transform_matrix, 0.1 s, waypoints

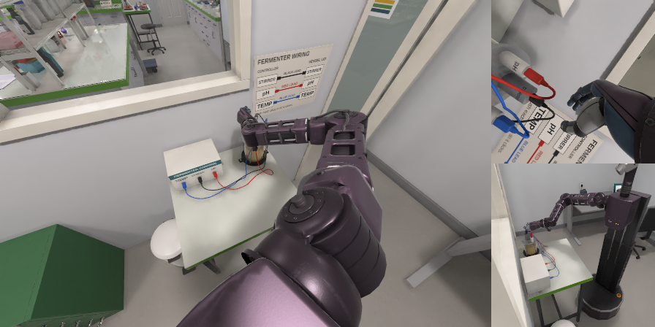R 493 -532 286, 19 -96 -21, 98 21 -4, 28, tips 12 19 104, 20 59 106, 5 60 106, -8 34 55, -18 33 50. Base. Head -48 51. Camera 102 -61 703, 43 -47 -77, -74 -67 0
matrix: -0.081 0.978 0.192 0.493 0.203 0.205 -0.958 -0.532 -0.976 -0.039 -0.215 0.286; gripper: 0.028; thumb: 0.012 0.019 0.104; index: 0.020 0.059 0.106; middle: 0.005 0.060 0.106; ring: -0.008 0.034 0.055; little: -0.018 0.033 0.050
base: 0.000 0.000 0.000
head: -0.835 0.884

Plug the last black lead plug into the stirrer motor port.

matrix: -0.072 0.978 0.194 0.483 0.210 0.205 -0.956 -0.482 -0.975 -0.028 -0.220 0.321; gripper: 0.081; thumb: 0.012 -0.010 0.103; index: 0.020 0.087 0.106; middle: 0.005 0.089 0.105; little: -0.017 0.033 0.050
head: -0.833 0.883
